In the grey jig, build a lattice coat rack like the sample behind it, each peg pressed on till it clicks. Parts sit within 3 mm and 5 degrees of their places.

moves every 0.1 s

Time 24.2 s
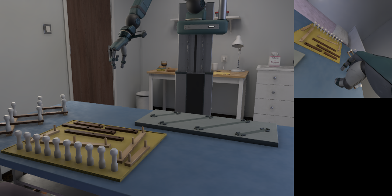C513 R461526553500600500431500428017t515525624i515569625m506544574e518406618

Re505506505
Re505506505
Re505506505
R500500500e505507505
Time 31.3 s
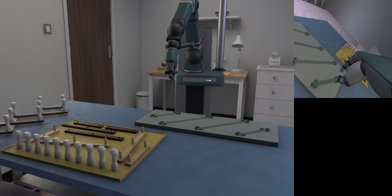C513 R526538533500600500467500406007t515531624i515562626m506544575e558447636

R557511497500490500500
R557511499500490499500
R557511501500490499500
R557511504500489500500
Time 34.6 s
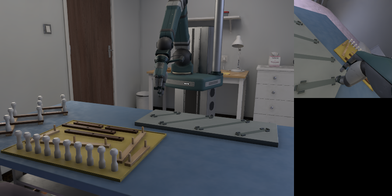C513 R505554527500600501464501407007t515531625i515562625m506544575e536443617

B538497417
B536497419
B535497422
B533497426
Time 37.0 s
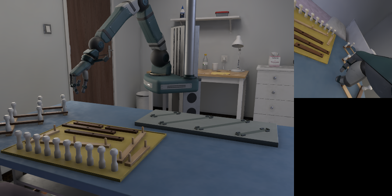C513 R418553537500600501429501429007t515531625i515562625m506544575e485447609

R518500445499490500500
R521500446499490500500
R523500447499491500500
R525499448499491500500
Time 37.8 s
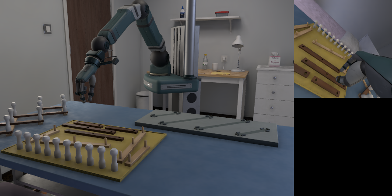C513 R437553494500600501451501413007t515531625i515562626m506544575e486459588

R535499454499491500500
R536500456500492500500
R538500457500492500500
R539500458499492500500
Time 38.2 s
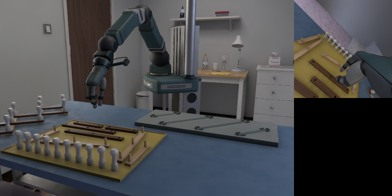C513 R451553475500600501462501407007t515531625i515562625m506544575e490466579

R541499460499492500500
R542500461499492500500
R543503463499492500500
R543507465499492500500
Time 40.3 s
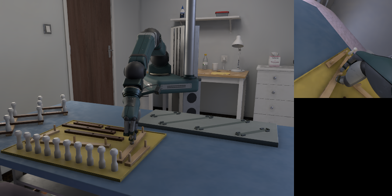C513 R483576448500600500481500402007t515531625i515562625m506544575e500494559

hold
R500500500
Rt500506500i500495500
hold
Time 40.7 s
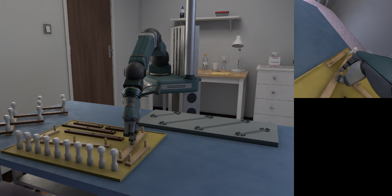C513 R483576448500600500481500402004t515534625i515560626m506544575e500494559

Rt500506500i500494500
Rt501505500i501494500
Ri501494500
Rt501504498i501496498m500500499
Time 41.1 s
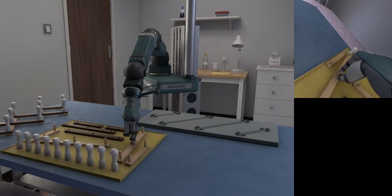C513 R483576448500600500481500402000t515537625i516557627m506544575e500494559

Ri501496498m500500497
R500498501
R500495500m500500497
R500492500t500504499m500500497
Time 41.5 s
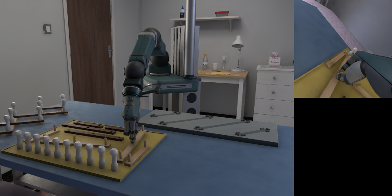C513 R483575448500600500481500402000t515537624i516556626m506544571e500494559

R500491500
R500490500
R500488501
R500485501
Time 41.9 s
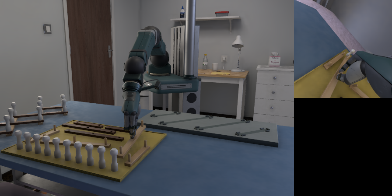C513 R483571448500600500481500402000t515537624i516556626m506544570e500492560

R500482500
R500481500
R500483500m500500499
R500487500
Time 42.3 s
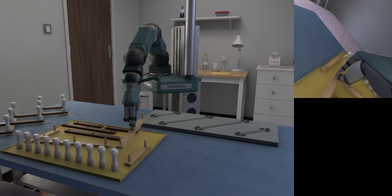C513 R483563448500600500481500402000t515537624i516556626m506544569e500489561

R500491500
hold
hold
hold
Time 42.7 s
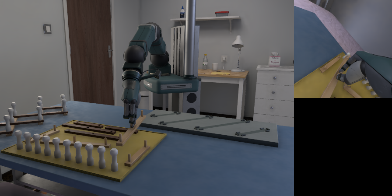C513 R483562448500600500481500402000t515537624i516556626m506544569e500488562

R500491500
R500483501
R502475504
R506473509501499500500
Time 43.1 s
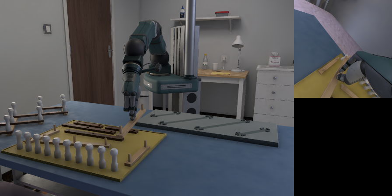C513 R483555449500600500482500402000t515537624i516556626m506544569e500485563

R512478517502497501500
R517486524502496501500
R517492524503496501500
R515496521503496501500
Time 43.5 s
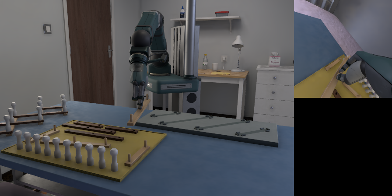C513 R490549458499600503487503401000t515537624i516556626m506544569e503473569

R510499515
R507499511501498500500
R504499506501499500500
hold
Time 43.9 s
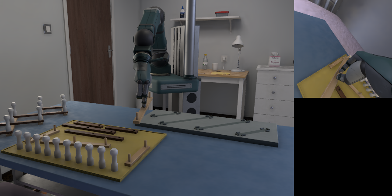C513 R492549462498600504489504401000t515537624i516556626m506544569e505469573

hold
hold
R499500500 B499500500
R499500500 B495500496
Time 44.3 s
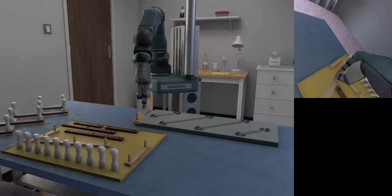C513 R492549462498600505489504401000t515537624i516556626m506544569e505469572

B488500486
B479501472
R500499501 B470501456
B462502444
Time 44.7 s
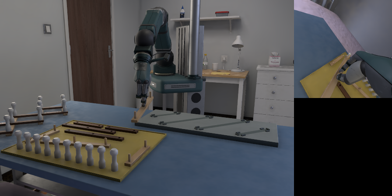C513 R491549467498600505483505401000t515537624i516556626m506544569e509469575

R499499501 B454504434
B448505426
B442506423
R500500500 B437506420
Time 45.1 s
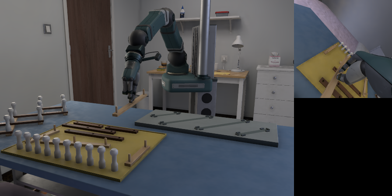C513 R479549482499600505464504407000t515537624i516556626m506544569e518469584

B433507416
B430508414
B429508414
B428508417
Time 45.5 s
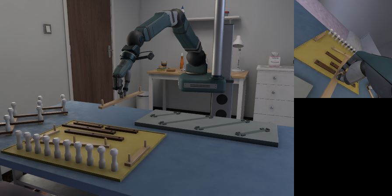C513 R470549503500600505442504418000t515537624i516556626m506544569e532469593

R501500500500500500500 B429508419
B431507423
B434507428
B439506433
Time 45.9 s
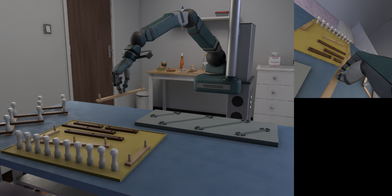C513 R467549525502600505425504434000t515537624i516556626m506544569e549469597

R499500500 B444505439
R499500500 B450505447
B457504453
R500500500 B466503464
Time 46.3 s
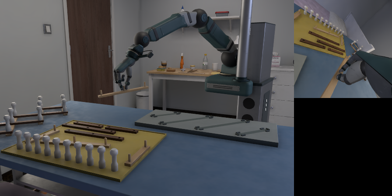C513 R468549540502600505415504448000t515537624i516556626m506544569e562469597

B474503476
B482502486
R500500499 B491502496
B494502501
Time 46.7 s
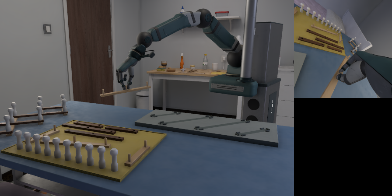C513 R471549542503600504413504451000t515537624i516556626m506544569e567469596

B489502497
B477502494
B464502496
B453501499
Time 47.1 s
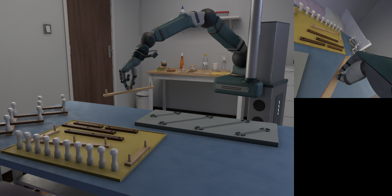C513 R475549542503600504411505455000t515537624i516556626m506544569e573469593

B445501498
B439501495
B434501492
B432500492
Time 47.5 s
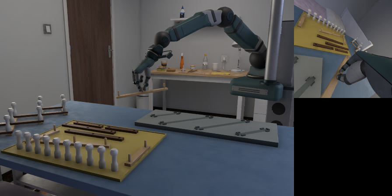C513 R492549531503600504409505459000t515537624i516556626m506544569e590469578

B433500492
B436500490
B440500489
B448499492
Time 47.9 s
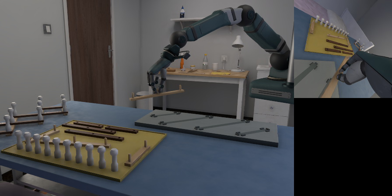C513 R508549518503600504407504462000t515537624i516556626m506544569e609469562

B457499494
B468499494
B480499496
R500500501 B491499499
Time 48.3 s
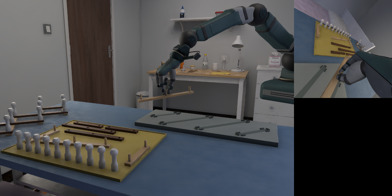C513 R515549511503600504407504463000t515537624i516556626m506544569e618469552

hold
hold
hold
hold
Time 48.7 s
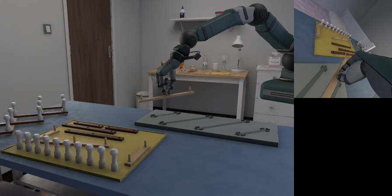C513 R515549512503600504407504463000t515537624i516556626m506544569e619469552

hold
hold
hold
hold
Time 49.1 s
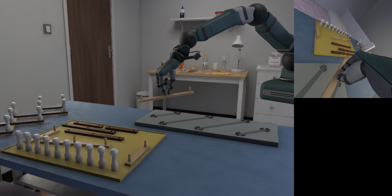C513 R515549512503600504407504464000t515537624i516556626m506544569e619469552

R508500499500499500500 B500500500
R518501498
R527502496500498500500
R532505496500498500500
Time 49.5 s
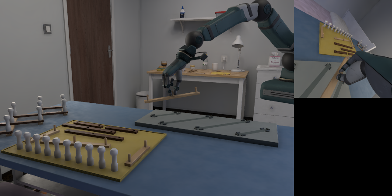C513 R523550511503600504408504462000t515537624i516556626m506544569e623464552

R535514496500497500500
R536522497500497500500
R527530497
R516533498
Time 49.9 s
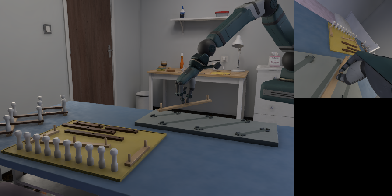C513 R536560510502600504409504459000t515537624i516556626m506544569e628459552

R507531499
R503526500
R500517500500500500500
R500511500
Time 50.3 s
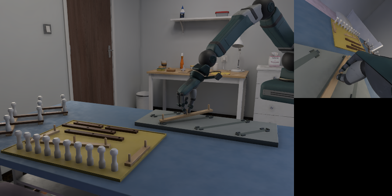C513 R537570510503600504409504459000t515537624i516556626m506544569e625462550

R500505500
hold
hold
hold
R501501499499499503500
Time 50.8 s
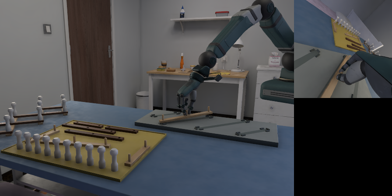C513 R537571510503600504409504459000t515537624i516556626m506544569e625463550

R503502499499498506500
R503503499499498505500
R501502499
R500502499
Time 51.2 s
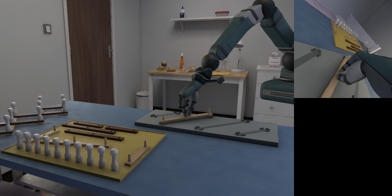C513 R537572509497600502410498457000t515537624i516556626m506544569e625462550

R500502499
R501502500
hold
R501501501
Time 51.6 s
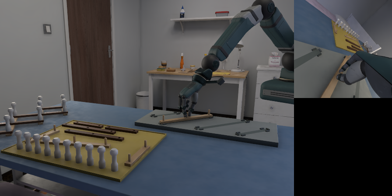C513 R537572509497600502410498457000t515537624i516556626m506544569e625463550

R501501502
R500501502
R499501501
R499501500
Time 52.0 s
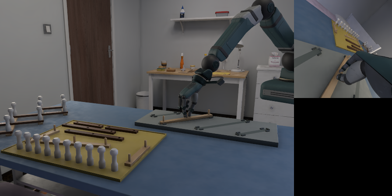C513 R537573509497600503410498457000t515537624i516556626m506544569e625463550

R499501499
R500501499
hold
R500501500
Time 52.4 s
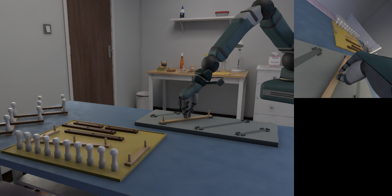C513 R537573509497600502410498457000t515537624i516556626m506544569e625463550

hold
hold
hold
Rt501502499i500498499
Rt501500500i500500501
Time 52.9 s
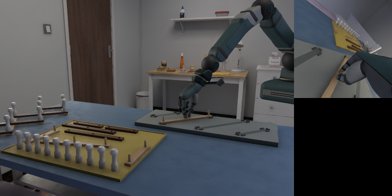C513 R537574509497600502410498457000t515537624i516556626m506544569e624463550

Rt500498500i500502500
Rt500496500i500504500
Rt500494500i499507499m500500501
Rt500496500i499506500m500500502
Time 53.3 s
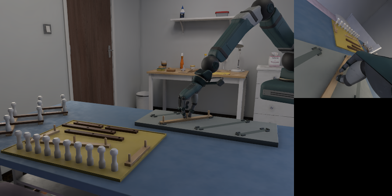C513 R537574509497600503410498457005t515533624i516560626m506544569e624463550

Ri499503500m500499503
Rm500499503
Rm500500502
Rm500500502
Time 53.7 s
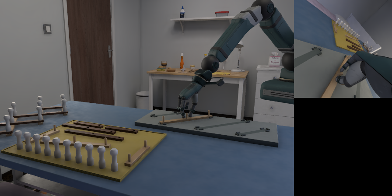C513 R537574509497600502410498457008t515531624i515563626m506543573e624463550

R500494500m500501502
R500484500
R500473499
R498465495
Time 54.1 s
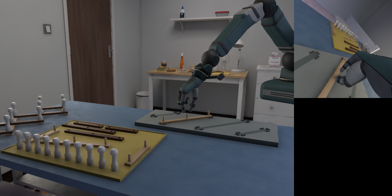C513 R537566509497600502410498457008t515531624i515563626m506544574e627461551

R494464486500499499500
R490468474500497499500
R486476463499496499500
R485486456499496499500
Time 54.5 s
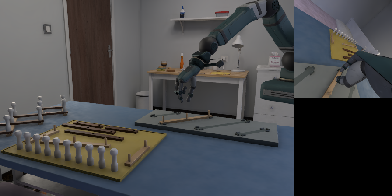C513 R532554497498600502412499453008t515531624i515563626m506544574e628460548

R486493454499496499500
R487498455499496499500
R490499460499497499500
R493500466499498500500
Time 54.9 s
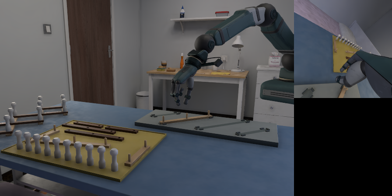C513 R527553479500600501414501449008t515531624i515563626m506544574e623470540

R495500474499498500500
R498500482
R499500489
hold
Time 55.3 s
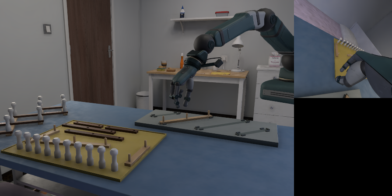C513 R526553472500600500415500447008t515531624i515563626m506544574e621476536

hold
hold
B501500501
R500500500500500500500 B506500504
B513500508
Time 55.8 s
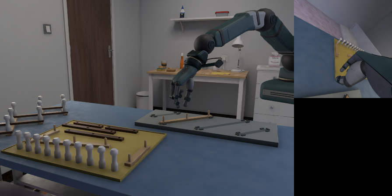C513 R526553472500600500415500447008t515531624i515563626m506544574e620476536

B520500513
B526500517
B532501522
R500500500 B538501526
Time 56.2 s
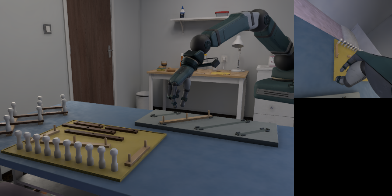C513 R523553472500600500418500443008t515531624i515563626m506544574e615476540

B544501529
R500500500 B550501531
B555502535
B559502539
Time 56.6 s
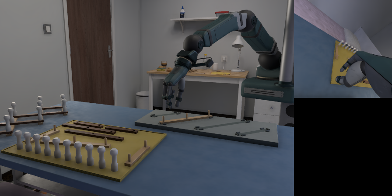C513 R518553472500600500423500436008t515531624i515563626m506544574e603476548

B563502540
B566503542
B570503545
R501500499 B572503546
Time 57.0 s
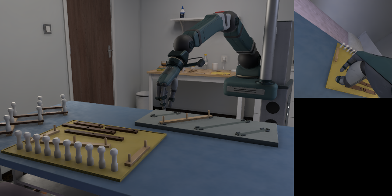C513 R512553470500600500432500426008t515531624i515563626m506544574e586476556

B574503546
B575504549
B576504549
B575504547
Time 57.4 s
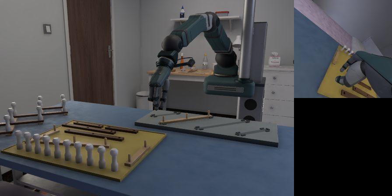C513 R505553467500600500444500417008t515531624i515563626m506544574e566476563

B575503546
B573503545
B572503545
B569503545
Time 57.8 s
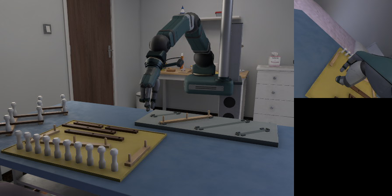C513 R497553464500600500455500411008t515531624i515563626m506544574e544476568

B566503543
B562503540
B559503537
B554502533
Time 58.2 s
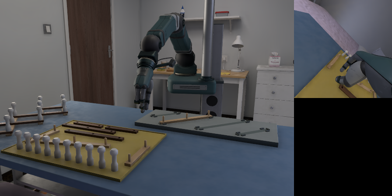C513 R492553460500600500467500406008t515531624i515563626m506544574e526476569

R500499500 B549502529
B543502526
B537501523
B531501519
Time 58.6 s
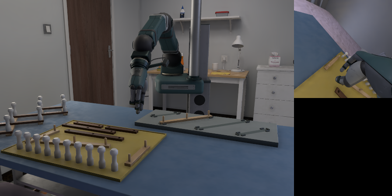C513 R488553457500600500474500403008t515531624i515563626m506544574e513476568

R499500501 B525501516
B519501512
B512501507
hold
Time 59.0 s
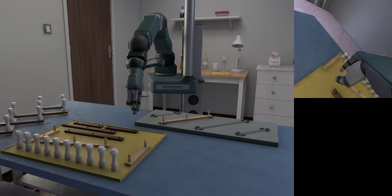C513 R485553456500600500478500403008t515531624i515563626m506544574e507476568

hold
hold
hold
hold
